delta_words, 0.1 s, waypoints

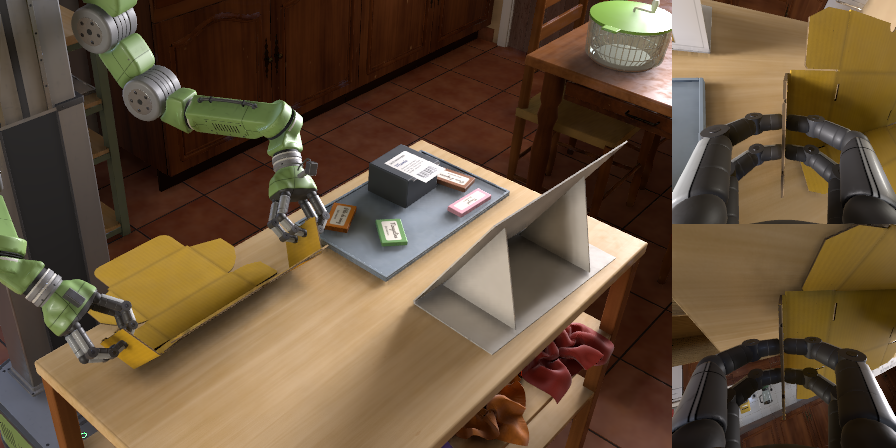R -323 991 1012, 77 61 -17, 40 -28 87, 0, tips 18 -8 130, 18 6 130, -18 5 131, -18 -9 131. L -40 991 1313, 21 61 -76, -84 -28 -46, 0, tips 18 7 130, 18 -7 131, -18 -7 130, -18 7 131. Base. Camera 1068, 1 59 81, 100 -3 0

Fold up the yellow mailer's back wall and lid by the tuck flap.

R right 8 down 7 near 6 tipaway 9 tipleft 10t500512490i500479484m500479484r500522483 L right 6 down 9 near 7 tipaway 9 tipleft 10t500489492i500521484m500521484r500477483 B501499501
